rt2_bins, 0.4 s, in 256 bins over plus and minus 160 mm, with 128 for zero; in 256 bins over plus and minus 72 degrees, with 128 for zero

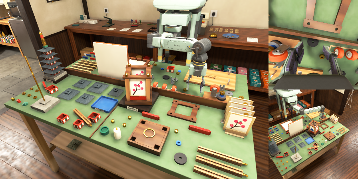R 749 281 85, 0 0 -100, 17 -98 0, 62. Base. Camera 1622 347 642, -73 -39 -56, -43 90 -5

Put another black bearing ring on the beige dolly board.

0 128 128 123 128 128 128 123 128 128 128
